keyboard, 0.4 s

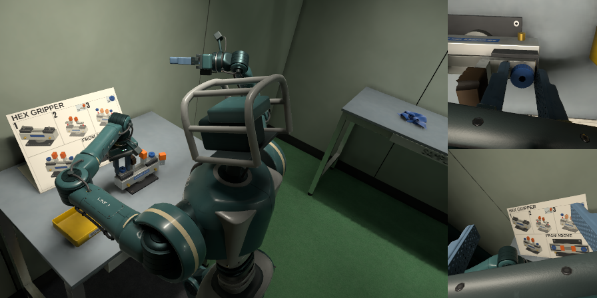R -91 405 1049, -97 18 16, 20 31 93, 110. L -259 811 920, 1 100 1, -75 1 -66, 31. Base. Camera 916, 9 58 81, 99 -16 0

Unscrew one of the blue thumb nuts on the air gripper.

L> q26 x10
